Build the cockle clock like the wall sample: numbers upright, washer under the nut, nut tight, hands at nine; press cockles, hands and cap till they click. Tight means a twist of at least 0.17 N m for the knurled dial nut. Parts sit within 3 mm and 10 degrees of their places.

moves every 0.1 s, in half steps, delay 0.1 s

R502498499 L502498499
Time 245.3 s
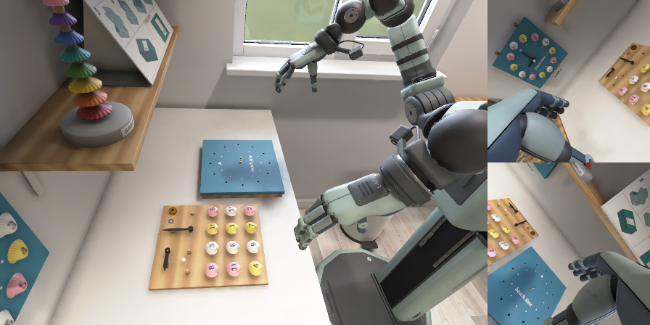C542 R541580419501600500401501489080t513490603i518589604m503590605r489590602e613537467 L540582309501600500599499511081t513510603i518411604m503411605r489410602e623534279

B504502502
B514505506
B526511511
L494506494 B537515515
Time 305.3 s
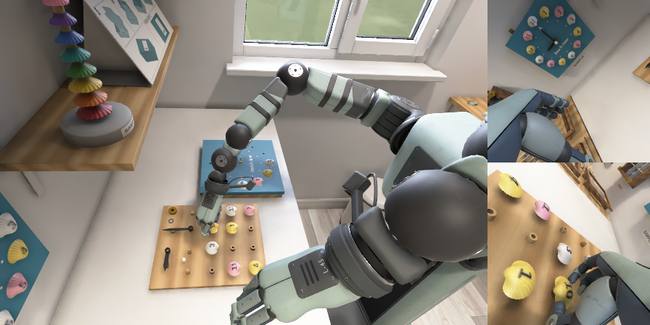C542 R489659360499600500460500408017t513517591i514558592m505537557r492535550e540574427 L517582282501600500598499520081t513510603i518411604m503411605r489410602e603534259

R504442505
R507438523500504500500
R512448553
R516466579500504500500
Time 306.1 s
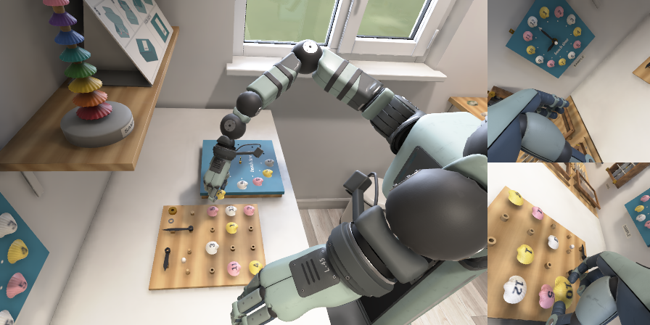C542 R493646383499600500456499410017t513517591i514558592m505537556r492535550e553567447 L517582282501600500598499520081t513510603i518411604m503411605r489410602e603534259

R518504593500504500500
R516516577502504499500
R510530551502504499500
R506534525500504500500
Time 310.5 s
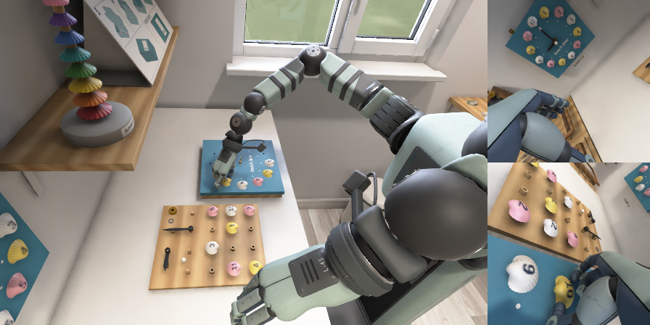C542 R496658403500600501446501416022t513515590i514564591m505537557r492534552e559573456 L517582282501600500598499520081t513510603i518411604m503411605r489410602e603534259

R502486499t499496500
R504482499t500498500i500501500
R501482496
R497484490
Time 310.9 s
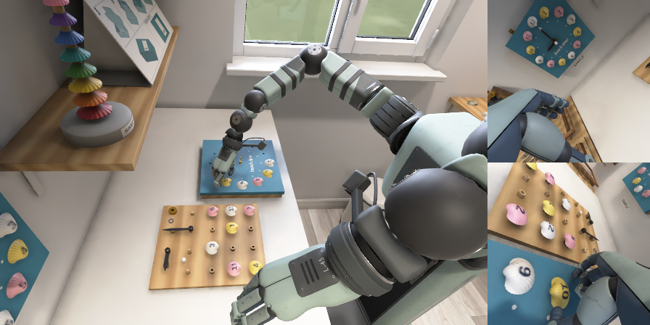C542 R496656403500600501446501416029t513511591i513569591m505536562r492534556e560572456 L517582282501600500598499520081t513510603i518411604m503411605r489410602e603534259

R493486483
R490490476
R492496475
R495500483
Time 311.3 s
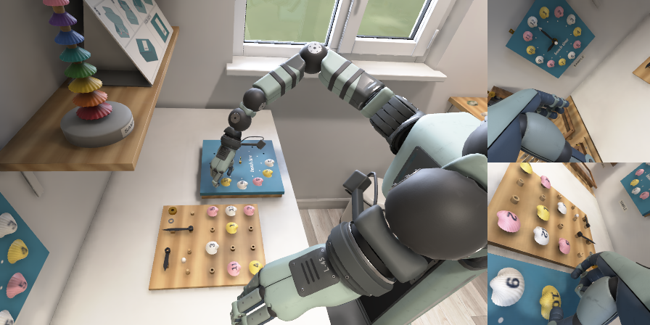C542 R494654399500600501446501416029t513511591i513568592m505537562r492534556e557571453 L517582282501600500598499520081t513510603i518411604m503411605r489410602e603534259

R500504492
R501506497e496510499
R504514501
R508524504
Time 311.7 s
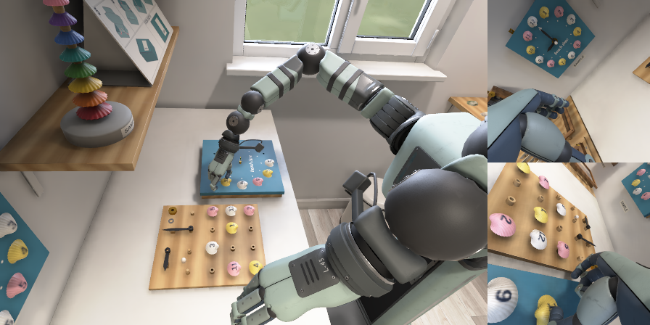C542 R493655397500600501446501416029t513511591i513568592m505537562r492534556e556572453 L517582282501600500598499520081t513510603i518411604m503411605r489410602e603534259

R513532507
R516540510
R514542510
hold
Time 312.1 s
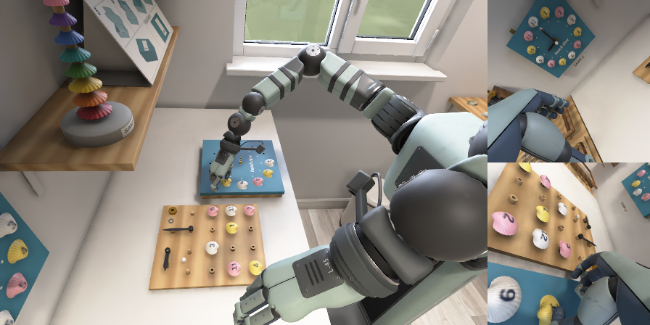C542 R494655397498600501446500416027t510513590i513568592m505537562r492534556e556573453 L518582281500600500598500520081t513510603i518411604m503411605r489410602e602534259

Rt504496501
hold
Rt505495501
R508528506
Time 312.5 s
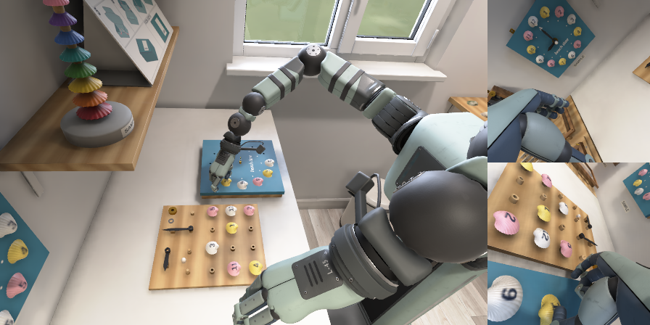C542 R494656397499600502446501416027t511513590i513568592m505537562r492534556e556572452 L518582281501600500598499520081t513510603i518411604m503411605r489410602e602534259

R501506502t505495502
R500484500t506495502
R504464499t505496501
R509450481t501499500
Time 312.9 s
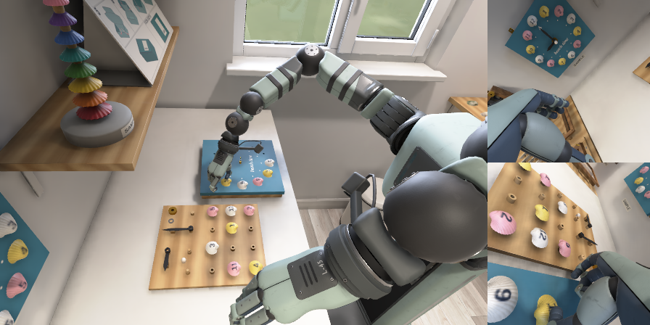C542 R493654397501600502446502416031t516508592i513568592m505537562r492534556e557570452 L517583282501600500598499520081t513510603i518411604m503411605r489410602e603534259

R514452452498498501500t497502499
R515466422500496500500
R516484405500494500500e467490454
R520496395500494500500
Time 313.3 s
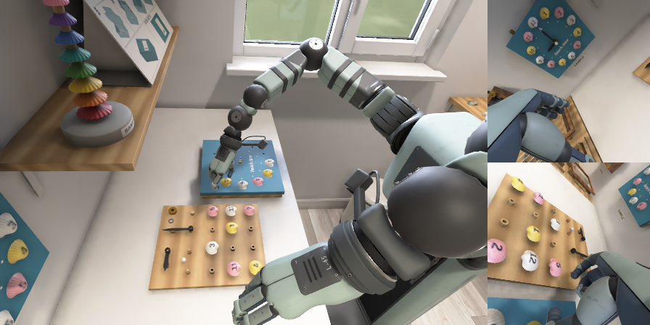C542 R495645386500600501448501415030t514510591i513568592m505537562r492534556e553566447 L518582282501600500598499520081t513510603i518411604m503411605r489410602e603534259

R522500395500494500500
R522500397
R522500395498496501500
R522498395498494501500
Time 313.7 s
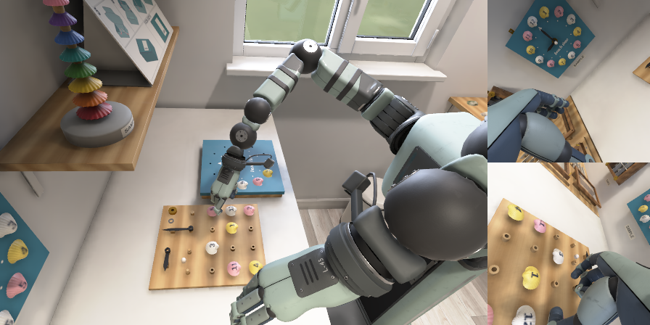C542 R500646360501600501451501413030t513510591i513568592m505537562r492534556e546564433 L517582282501600500598499520081t513510603i518411604m503411605r489410602e603534259

R520498397500494500500e470504423
R520502397500494500500
R521510399500494500500
R518520415498494501500
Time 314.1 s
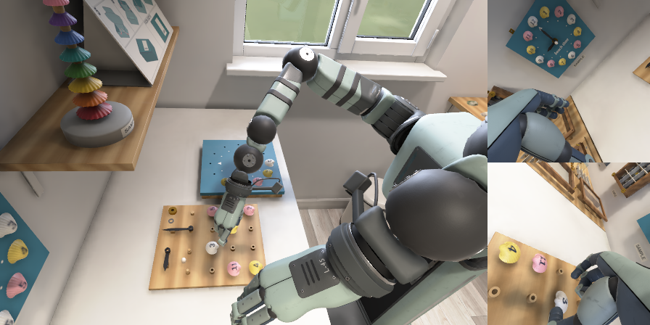C542 R503647339501600501456501410030t513510591i513568592m505537562r492534556e541565416 L517582281501600500598499520081t513510603i518411604m503411605r489410602e603534259

R513536448498494501500
R506542479
R503532495499496503500
R501516502499496503500
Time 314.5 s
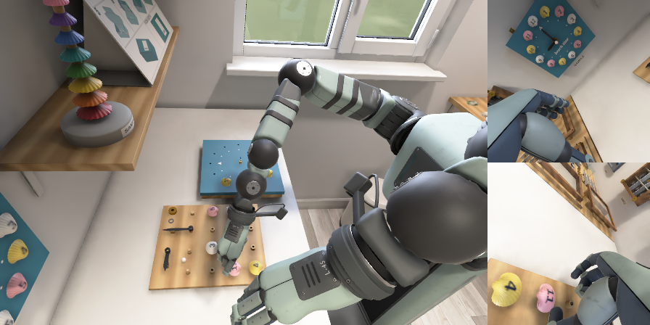C542 R505653331501600500458501409030t513510591i513568592m505537562r492534556e538569409 L517582281501600500598499520081t513510603i518411604m503411605r489410602e603534259

R503506503500496500500
R503500501
R503498501500500500500
R501498502
